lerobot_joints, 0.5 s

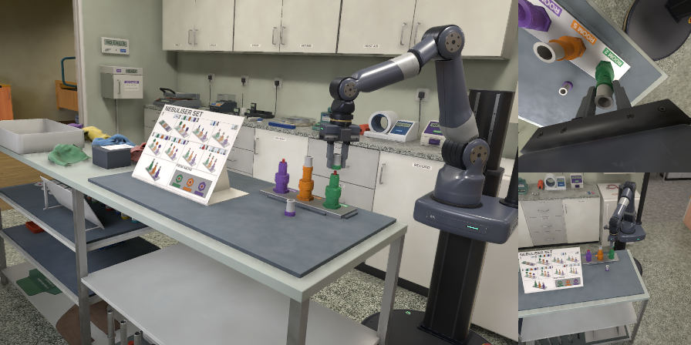R joints 34 30 81 0 69 91, 440 -259 163, 0 0 -100, -81 58 0, 32. Torso joints 499. Base. Camera 1486 324 421, -74 -63 -25, -66 75 6
{"j1.pos": 34.3, "j2.pos": 30.0, "j3.pos": 81.0, "j4.pos": -0.1, "j5.pos": 69.0, "j6.pos": 91.2, "grip.pos": 29, "t1.pos": 499.4, "forward.pos": 0.0, "left.pos": 0.0, "turn_left.pos": 0.0}

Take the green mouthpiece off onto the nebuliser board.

{"j1.pos": 30.5, "j2.pos": 34.2, "j3.pos": 73.8, "j4.pos": -0.2, "j5.pos": 72.0, "j6.pos": 84.5, "grip.pos": 20, "t1.pos": 499.4, "forward.pos": 0.0, "left.pos": -0.2, "turn_left.pos": 0.0}
